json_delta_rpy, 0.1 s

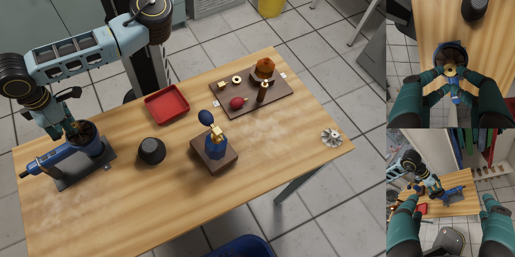R 415 -281 411, 58 56 -60, 44 -83 -34, 112, tips 19 -66 131, 19 66 131, -19 66 131, -19 -66 131. L 525 -32 200, 0 0 -100, 86 50 0, 18, tips 19 17 130, 19 -18 131, -19 -6 127, -19 5 127. Base. Camera 833 353 824, -46 -6 -89, -7 100 -4

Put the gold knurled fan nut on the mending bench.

{"left": {"position": {"x": 2.3, "y": 3.2, "z": 0.0}, "rotation": {"roll": 0.0, "pitch": 0.1, "yaw": 12.0}, "grip": 0.03}}
